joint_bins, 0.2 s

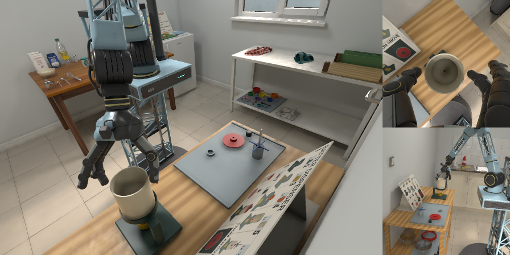R joints 41 21 3 123 -23 11 119, 553 -418 1020, 30 -32 -90, -73 -69 0, 110, tips 0 -72 177, 30 103 172, 0 62 178, -30 102 172. Torso joints 526. Camera 935 -530 1418, -59 55 -59, 72 69 -7

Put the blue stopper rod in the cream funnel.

131 126 131 127 131 132 125 204 128 128 128 128 134 124 128 130 128 128 135 123 128
